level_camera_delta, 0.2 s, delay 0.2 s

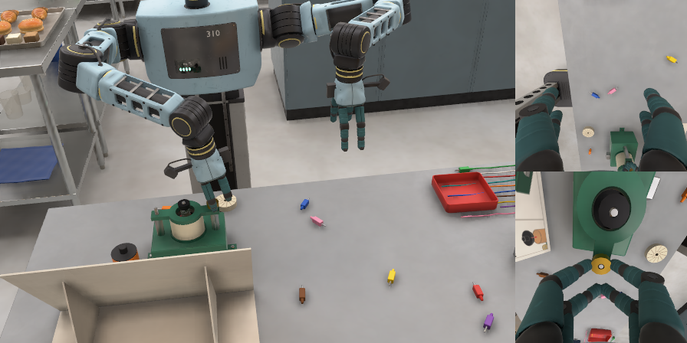R -130 733 954, 16 99 5, -27 0 96, 20, tips 19 -18 131, 19 18 131, -19 6 127, -19 -6 127. L 170 649 1085, 0 100 0, 8 0 -100, 112, tips 19 66 131, 19 -66 131, -19 -66 131, -19 66 131. Base. Camera 885, -3 57 82, 100 6 0

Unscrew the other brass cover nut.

R487500513500375500485t500517494i500476489m500488494r500511494 L500500500 B500500500
